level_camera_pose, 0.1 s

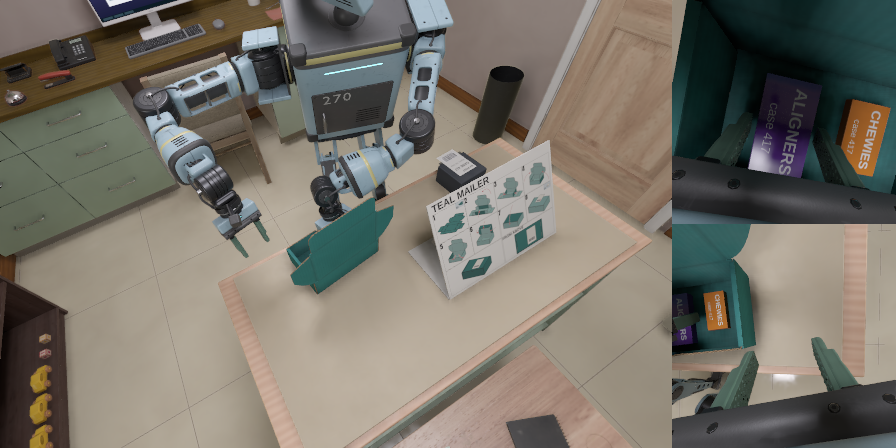R -300 748 510, 26 93 -28, -74 0 -68, 61. L -62 885 588, 19 95 -25, -80 1 -60, 69. Base. Camera 917, -8 79 60, 100 10 0
R425687378526593472426500432061 L485721397519595475420501440069 B500500500

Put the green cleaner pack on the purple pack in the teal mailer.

L484711398
